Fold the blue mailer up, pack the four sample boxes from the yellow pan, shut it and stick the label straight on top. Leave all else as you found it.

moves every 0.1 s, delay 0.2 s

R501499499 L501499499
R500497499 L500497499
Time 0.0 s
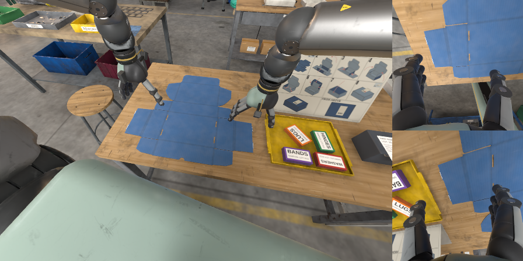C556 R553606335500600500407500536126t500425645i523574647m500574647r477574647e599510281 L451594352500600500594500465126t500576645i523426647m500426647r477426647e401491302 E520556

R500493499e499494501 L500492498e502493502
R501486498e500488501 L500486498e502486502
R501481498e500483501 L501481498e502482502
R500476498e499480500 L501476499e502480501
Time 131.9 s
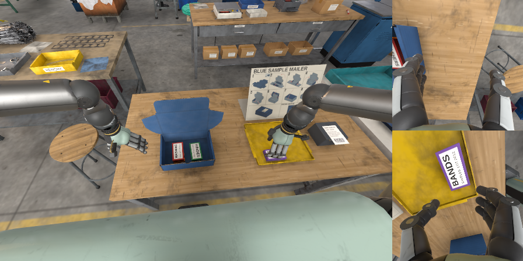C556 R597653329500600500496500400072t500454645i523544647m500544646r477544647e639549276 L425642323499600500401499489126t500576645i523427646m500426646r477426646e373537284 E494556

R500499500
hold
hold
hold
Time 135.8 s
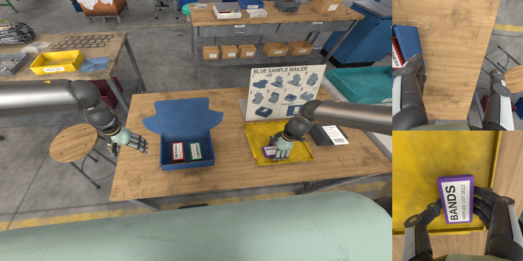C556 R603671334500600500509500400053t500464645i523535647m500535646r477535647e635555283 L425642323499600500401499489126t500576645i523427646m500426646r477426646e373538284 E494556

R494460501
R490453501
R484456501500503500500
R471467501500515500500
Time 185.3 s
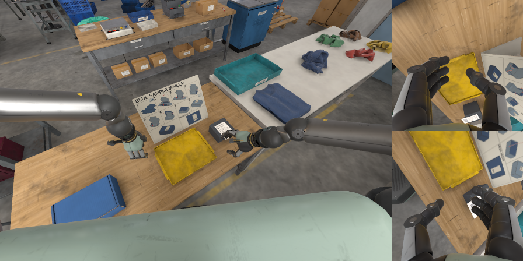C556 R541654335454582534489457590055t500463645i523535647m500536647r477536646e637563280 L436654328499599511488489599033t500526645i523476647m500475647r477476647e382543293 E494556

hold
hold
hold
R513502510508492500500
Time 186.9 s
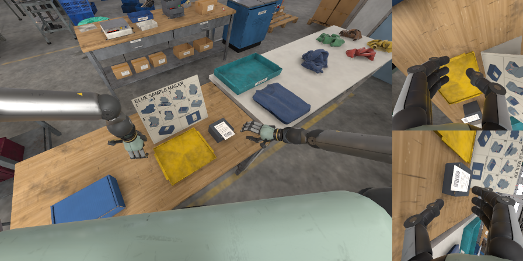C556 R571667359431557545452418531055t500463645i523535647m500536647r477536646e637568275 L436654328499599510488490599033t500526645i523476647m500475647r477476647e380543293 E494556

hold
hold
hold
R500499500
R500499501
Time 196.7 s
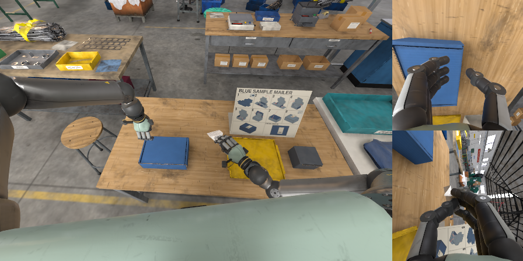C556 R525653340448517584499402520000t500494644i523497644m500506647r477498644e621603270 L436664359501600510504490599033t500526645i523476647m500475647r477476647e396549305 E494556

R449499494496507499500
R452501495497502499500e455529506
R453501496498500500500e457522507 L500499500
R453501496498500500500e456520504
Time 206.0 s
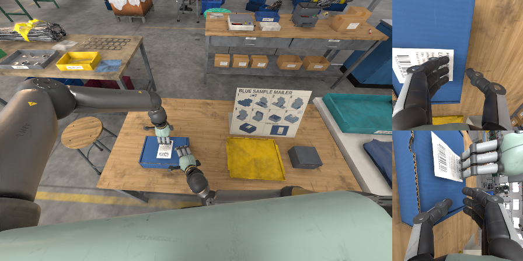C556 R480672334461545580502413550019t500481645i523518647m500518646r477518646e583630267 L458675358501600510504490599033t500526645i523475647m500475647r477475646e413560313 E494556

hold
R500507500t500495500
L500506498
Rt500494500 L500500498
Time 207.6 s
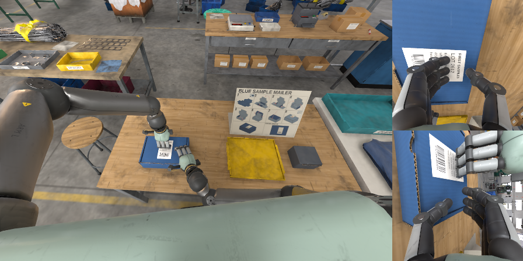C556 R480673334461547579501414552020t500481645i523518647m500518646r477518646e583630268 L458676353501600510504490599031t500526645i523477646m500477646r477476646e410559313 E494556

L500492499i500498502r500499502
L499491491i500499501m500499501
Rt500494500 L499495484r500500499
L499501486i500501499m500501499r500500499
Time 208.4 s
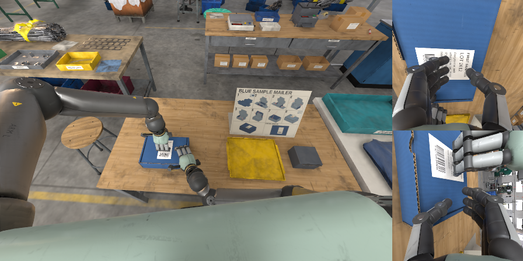C556 R480673334461548579501415552021t500480645i523518647m500518646r477518646e583630267 L458675347501599511504489599032t500526645i523476646m500476647r477475646e407559311 E494556

Rt500495500 L500507500i500499501
Lm500498501
L500505500i500498502m500497502r500498502
L500498500i500497502
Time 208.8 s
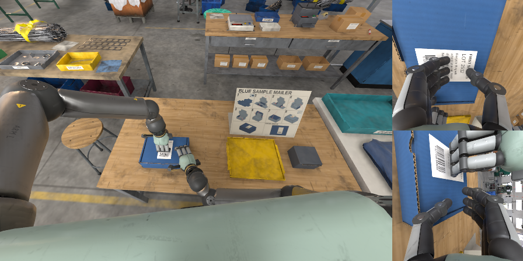C556 R480673334461547579501415552021t500480645i523518647m500518646r477518646e583630268 L458676347501600510504490599031t500526645i523477646m500477645r477477645e407560312 E494556

L500492498r500498502
L499491491
L499494484i500500499m500500499r500501500
Rt500495501 L499501486i500501499r500501499
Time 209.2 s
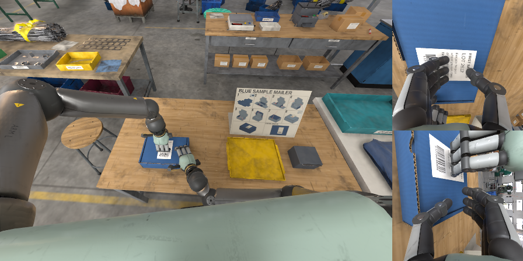C556 R480673334461548579501415552020t500480645i523518647m500518646r477518646e583630267 L458674346501599510504490599033t500526645i523475647m500475647r477475647e406558310 E494556

R501508498 L500507493
L500511498
L500511499
Lm500500501
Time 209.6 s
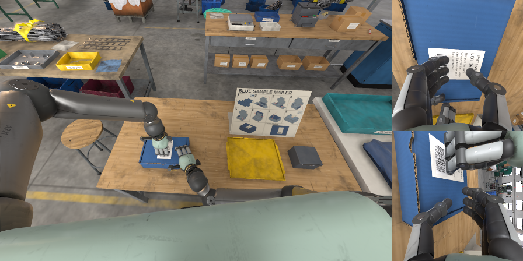C556 R480673334461548579501415552021t500480645i523518647m500518646r477518646e583630267 L458676342501599511503489599033t500526645i523475646m500475646r477476647e405560310 E494556

L500506500i500499501
hold
L500505500r500497502
Rt500496500 L500498500i500497502m500498502
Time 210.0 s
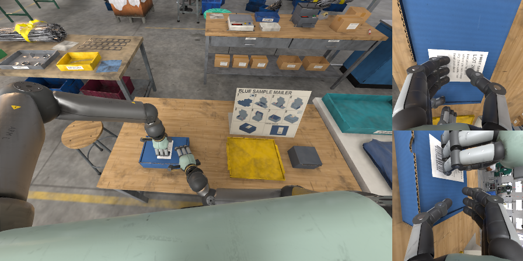C556 R480673334461547579501415552021t500480645i523518647m500518646r477518646e583630268 L458676342501600510504490599031t500526645i523477646m500477646r477477645e405560310 E494556

L500492498
L500491492e496492499
L499494485i500501499m500500499r500500499e497494499
L499501486i500501499m500501499
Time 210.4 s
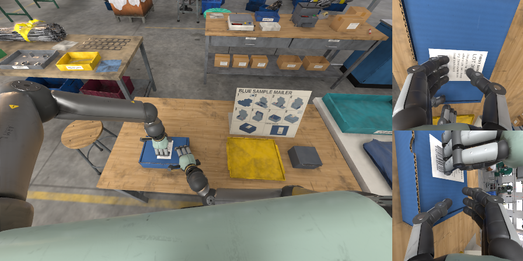C556 R480673334461548579501415552020t500480645i523518647m500518646r477518646e583630267 L458674340501599510503490599033t500526645i523474647m500475647r477475647e404558309 E494556

L500507493
L500510498
L500510499
L500507499
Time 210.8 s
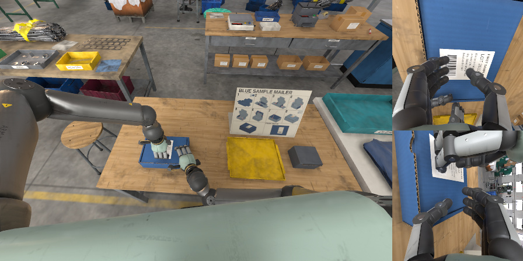C556 R480672334461548579501415552020t500480645i523518647m500518646r477518646e583630267 L458675336501599511503489599033t500526645i523475647m500475647r477475646e403559309 E494556

Lr500500501
hold
L500504500m500498502r500499502
Rt500495501 L500497501i500498502r500498502
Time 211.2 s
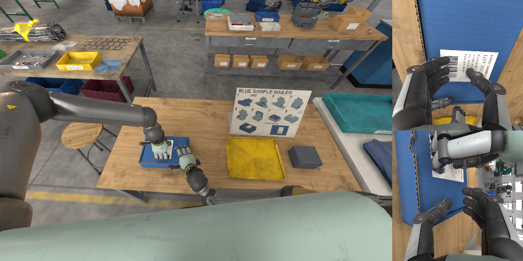C556 R480672334461547579501415552020t500481645i523518647m500518646r477518646e583630268 L458676336501600510504490599031t500526645i523477646m500477646r477477645e403559310 E494556

L500489500i500497502m500497502
L500482500i500499500m500499500
L500480500i500501499
Rt500496500 L500487500m500501499r500501499
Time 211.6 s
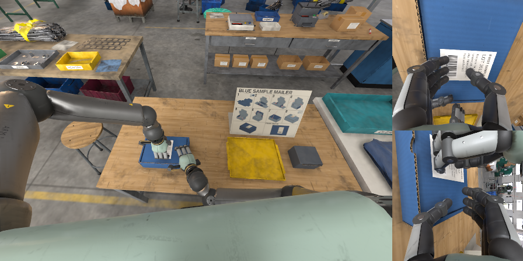C556 R480672334461548579501415552021t500480645i523518647m500518646r477518646e583630267 L458673336501599510504490599033t500526645i523474647m500475648r477475647e402556309 E494556

L500496499
hold
Rt500496500
hold
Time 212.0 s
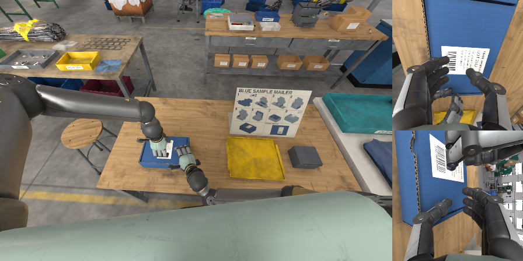C556 R480672334461548579501415552020t500480645i523518647m500518646r477518646e583630267 L458669336501599510503490599032t500526645i523476646m500476647r477476646e401554309 E494556

hold
L500500500
hold
L500500500
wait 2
R504497497t500492500i500504500m500503500r500504500 L493490501
R508486495t500487500i500507500m500507500r500507500 L485480502
R514479497503500501500t500487500i500510500m500509500r500509500e515493502 L475479502
R522482499t500494500i500507500r500507500 L467483502
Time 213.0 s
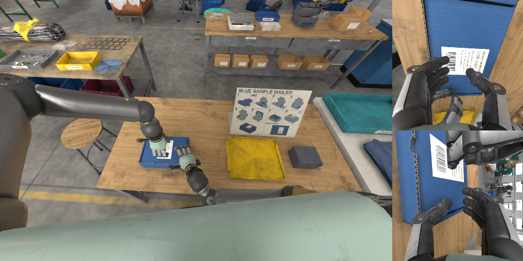C556 R481671333461547579501414552025t500477645i523519647m500519646r477519646e585629266 L456666336501599511503489599032t500526645i523476646m500476647r477476646e398551306 E494556

R530487502t500499500 L459488502
R536490504t500502500 L454491503
R539492506 L452492504e471499475
R539493506 L451493504e472500473
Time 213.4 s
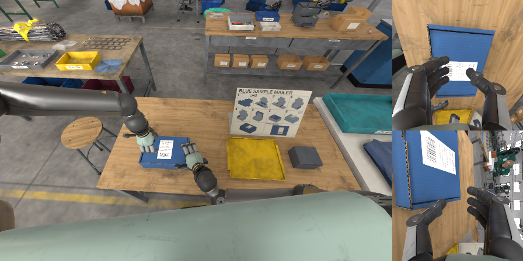C556 R492664333461546580501414550041t500469645i523527647m500527647r477527647e598624267 L440660338501599510504490599032t500526645i523476646m500476647r477476646e385547297 E494556

R538492506e535475503 L451493502
R539492505e534471502 L451492502
R539492505e533469500 L452492503
R536493505e529472499 L456493503e484507478
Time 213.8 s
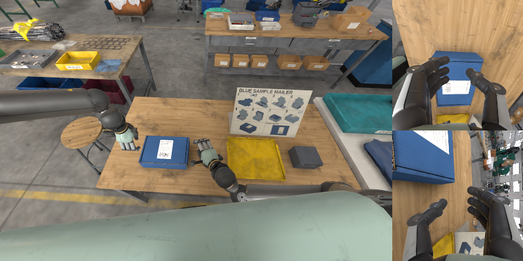C556 R509661336461546580502413550040t500470645i523527647m500527647r477528647e614612267 L418656340501599511504489599032t500526645i523476646m500476647r477476646e374545285 E494556

R522495503 L473495502e490510486
L491499499
R501500500
hold
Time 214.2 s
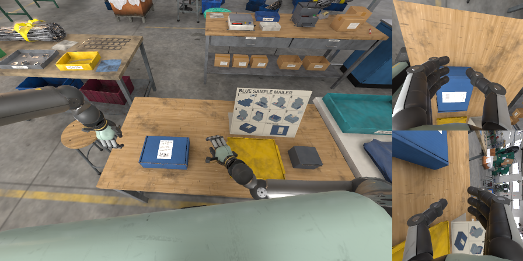C556 R521658338461546580501413550040t500470645i523527647m500527647r477528647e622605266 L403654341501599511504489599032t500526645i523476646m500476647r477476646e369547279 E494556

hold
hold
R499500498 L501499498
hold
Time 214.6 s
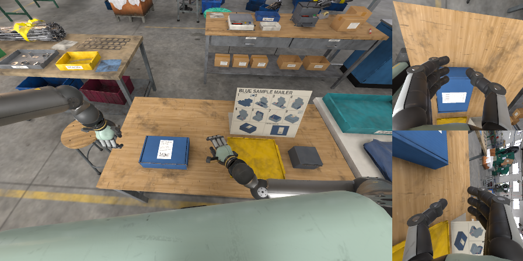C556 R521658338461545580501413550040t500470645i523527647m500528647r477528647e622605266 L403654341501599511504489599032t500526645i523476646m500476647r477476646e369547278 E494556

hold
R501500499
hold
hold
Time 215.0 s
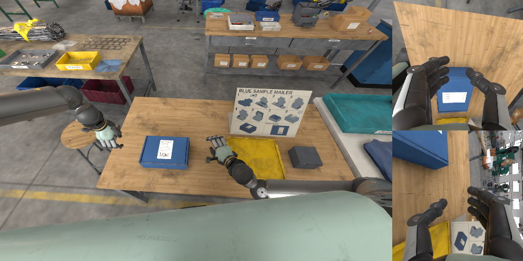C556 R521659338461545580501413550040t500470645i523527647m500527647r477528647e622605266 L403654341501599511504489599032t500526645i523476646m500476647r477476646e369547278 E494556

hold
hold
hold
hold
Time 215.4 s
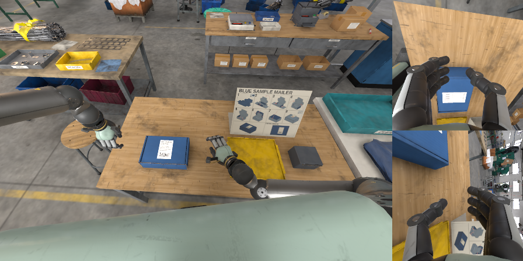C556 R521659338461545580501413550040t500470645i523527647m500527647r477528647e622605266 L403654341501599511504489599032t500526645i523476646m500476647r477476646e369547279 E494556

hold
hold
hold
hold
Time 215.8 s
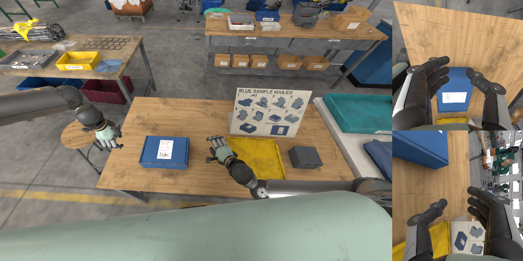C556 R521659338461546580501413550040t500470645i523527647m500528647r477528647e622605266 L403654341501599511504489599032t500526645i523476646m500476647r477476646e369547279 E494556

done
